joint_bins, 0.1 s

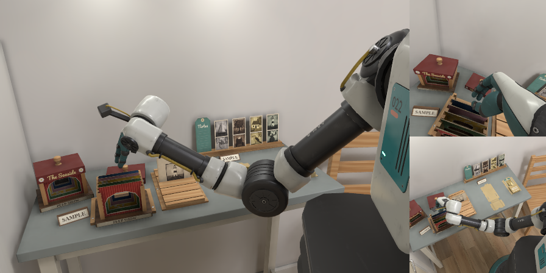R joints 34 6 83 -22 -78 67, 623 -349 138, 37 10 -92, 43 -90 8, 6, tips 14 35 124, 23 56 125, 6 56 126, -10 43 56, -22 42 51. Torso joints 364. Base. Camera 235 369 526, 18 -91 -38, -98 -19 -2

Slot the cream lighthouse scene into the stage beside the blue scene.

122 143 138 148 122 129 19 128 128 128 128 128 128 128 128 128 128 127 129 128 128 129 128 128 128 128
